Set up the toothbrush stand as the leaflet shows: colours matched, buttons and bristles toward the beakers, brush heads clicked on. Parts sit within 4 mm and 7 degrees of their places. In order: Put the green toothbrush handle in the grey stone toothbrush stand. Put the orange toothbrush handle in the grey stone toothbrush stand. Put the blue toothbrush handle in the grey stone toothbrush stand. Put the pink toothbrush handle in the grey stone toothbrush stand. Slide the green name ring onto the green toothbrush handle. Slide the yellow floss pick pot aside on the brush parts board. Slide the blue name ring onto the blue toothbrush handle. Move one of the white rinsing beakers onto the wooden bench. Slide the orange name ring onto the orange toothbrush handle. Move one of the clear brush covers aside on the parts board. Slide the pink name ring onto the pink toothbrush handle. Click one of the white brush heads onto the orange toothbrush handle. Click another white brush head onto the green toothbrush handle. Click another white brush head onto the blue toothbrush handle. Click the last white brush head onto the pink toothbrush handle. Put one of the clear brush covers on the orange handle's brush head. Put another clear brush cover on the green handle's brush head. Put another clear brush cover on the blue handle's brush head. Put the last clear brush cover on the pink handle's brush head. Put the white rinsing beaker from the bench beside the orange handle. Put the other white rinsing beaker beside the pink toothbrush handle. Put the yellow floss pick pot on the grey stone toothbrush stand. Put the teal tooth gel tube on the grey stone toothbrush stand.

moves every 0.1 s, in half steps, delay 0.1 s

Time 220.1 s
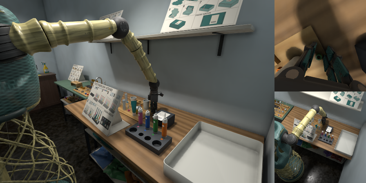C518 R531626501499600501503501400020e474471457

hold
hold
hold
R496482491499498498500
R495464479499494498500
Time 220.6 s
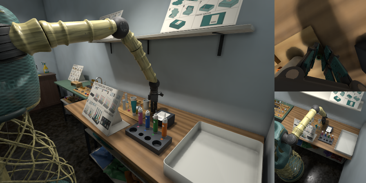C518 R531625500500600500503500400019e473470456

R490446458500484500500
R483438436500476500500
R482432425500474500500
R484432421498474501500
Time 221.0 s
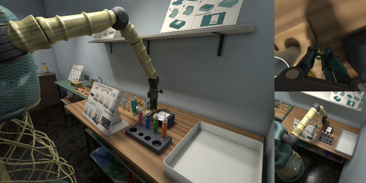C518 R528613490501600501517501401019e475453447

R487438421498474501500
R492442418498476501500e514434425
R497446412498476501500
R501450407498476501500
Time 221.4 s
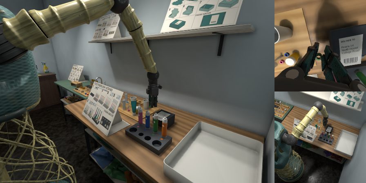C518 R526600472501600501535501406019e477437431

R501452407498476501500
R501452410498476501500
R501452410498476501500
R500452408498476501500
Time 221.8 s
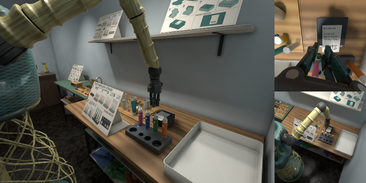C518 R527588449500600501554501416019e479426412

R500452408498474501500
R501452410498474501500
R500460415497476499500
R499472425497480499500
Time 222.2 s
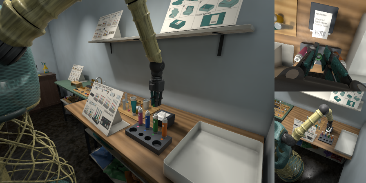C518 R527579432500600501567501426019e477417393

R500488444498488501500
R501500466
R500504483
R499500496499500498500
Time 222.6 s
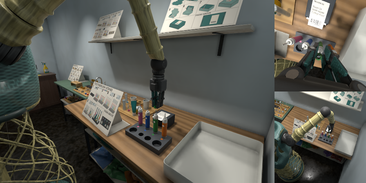C518 R527577421499600501573501431019e477415385

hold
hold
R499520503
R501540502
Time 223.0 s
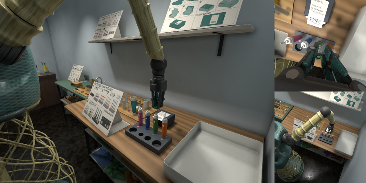C518 R527577421500600501573500431019e478416387

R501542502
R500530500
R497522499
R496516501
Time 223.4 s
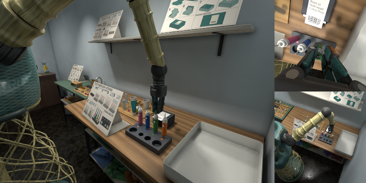C518 R528586421500600500573500431019e481422389

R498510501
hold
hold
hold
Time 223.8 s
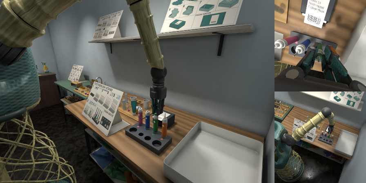C518 R528588421500600500573500431019e482423390

R498500501500500500512
hold
hold
hold
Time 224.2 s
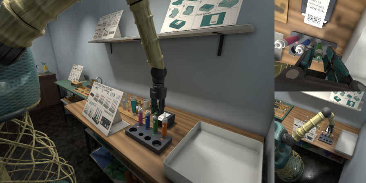C518 R528588421500600500573500431032e482423390

R498494501
R501480504
R505468514500502500500
R508478543500514500500
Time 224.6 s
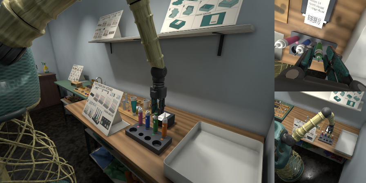C518 R528584423500600501572500431032e480420389

R507496573500524500500
R492510593500528500500
R474516600500528500500
R465518600500526500500e485514591
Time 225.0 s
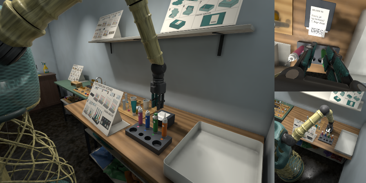C518 R527586441500600500557500418032e478422407

R462520599502524499500
R462522599502524499500
R465524600500522500500
R466524602500522500500
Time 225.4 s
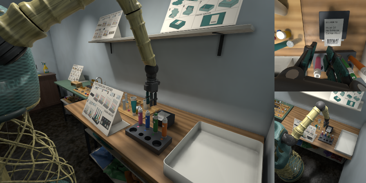C518 R518591463500600500541500409032e473427427

R463522598502524499500
R463522598502524499500
R463524598501524502500
R461526598501526502500
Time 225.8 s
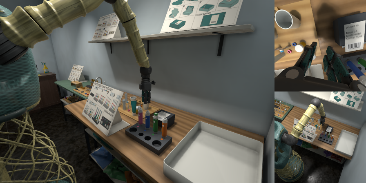C518 R510596485500600500523500403032e466433447

R456530591502528499500
R447528575502526499500
R441524555502520499500
R451518534502512499500
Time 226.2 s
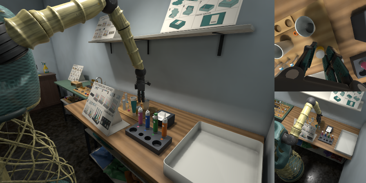C518 R501602500500600500506500400032e456439462

R466512518
R485506506
R496502501
hold
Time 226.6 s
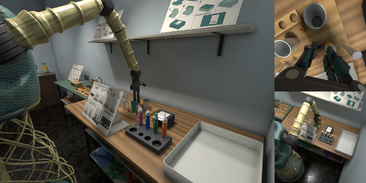C518 R494604504500600501503501400032e453440465

hold
R500520500
R500542500
R499564498
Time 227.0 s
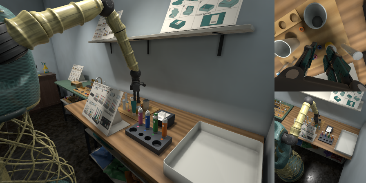C518 R494609504500600501503501400032e454444466

R500572500
R500500500500500500500
hold
hold
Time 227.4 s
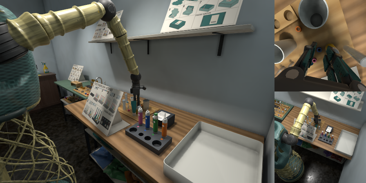C518 R495612504500600500503500400031e455446467

hold
hold
R499498498
R499478498
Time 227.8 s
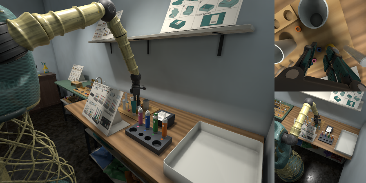C518 R495612504500600500503500400031e455446467

R502458499500496500519
R503456491500480500500
R505468482500462500500
R506484484500450500500
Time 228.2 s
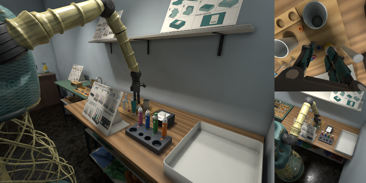C518 R495604502500600501518500402050e456439462

R506492491500444500500
R504494495500440500500
R499492496500440500500
R500488490500442500500
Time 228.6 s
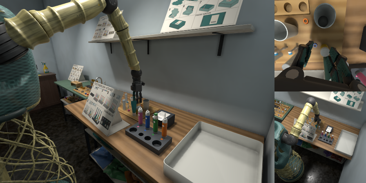C518 R496602500500600501554501416051e461438456

R506488484500446500500
R509500484500460500500
R507516485500476500500
R503528493
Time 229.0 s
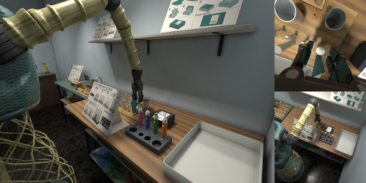C518 R498602497500600501581501441051e466438450

R502530499500498500500
R500518500
hold
R497500499
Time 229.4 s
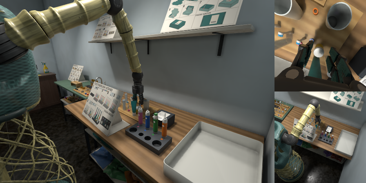C518 R498607497500600501581501442051e467441451

R497500499
hold
hold
R498516501
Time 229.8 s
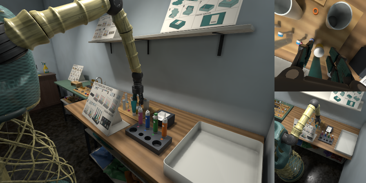C518 R498607497500600501581501442051e467441451

R499534503
R499542503
R501538502
R499530498
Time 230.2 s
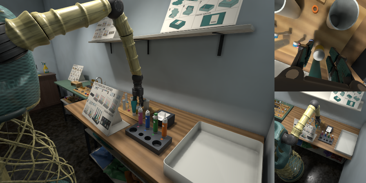C518 R498615497500600501581501442051e469448453

R499518498
R498508501
hold
hold
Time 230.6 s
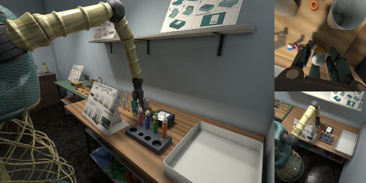C518 R498618497500600501581501442051e469451454

R500498500500500500460
R500498500500500500460
R500500500500500500460
R500500500500500500490
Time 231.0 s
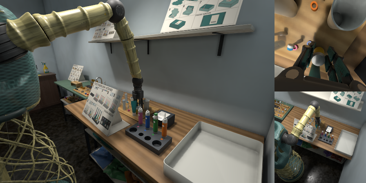C518 R498617497500600501581501442037e469451454

R499500498500500500490
R499500498500500500490
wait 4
R507488503499500498500
R517478503
